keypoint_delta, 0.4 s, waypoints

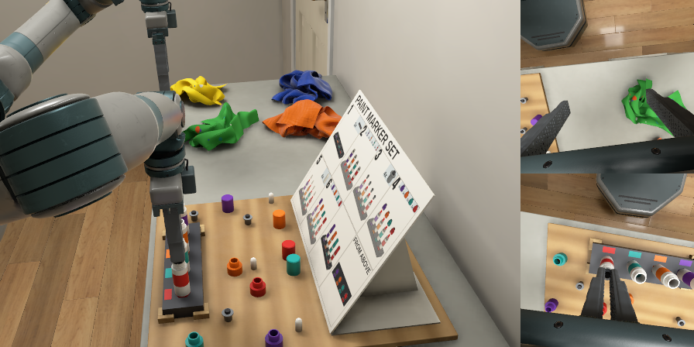R -168 615 797, 0 100 0, -14 0 99, 9. L -256 502 1347, 0 100 0, -16 0 99, 128. Camera 746, -2 50 86, 100 4 0

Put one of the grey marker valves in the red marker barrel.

R500517500498499508500499490 L500500500501500500501501500
